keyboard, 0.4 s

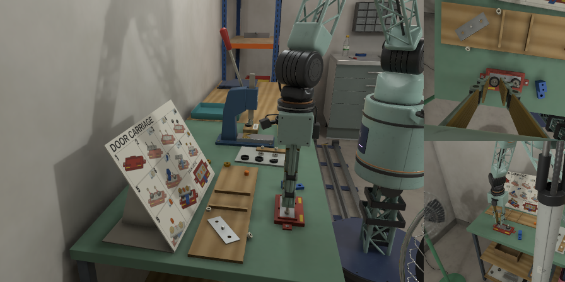R 204 465 790, 0 100 -3, 20 3 98, 30. Base. Camera 1338, 0 36 93, 100 1 0

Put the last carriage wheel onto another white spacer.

> f7 i1 x9
